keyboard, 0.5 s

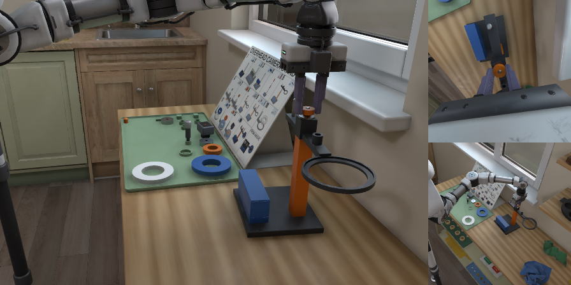R 185 235 738, 0 100 0, 99 0 15, 26. Base. Camera 492, 0 39 92, 100 -1 0

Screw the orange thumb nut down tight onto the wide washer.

> r1 s1 e56 x26
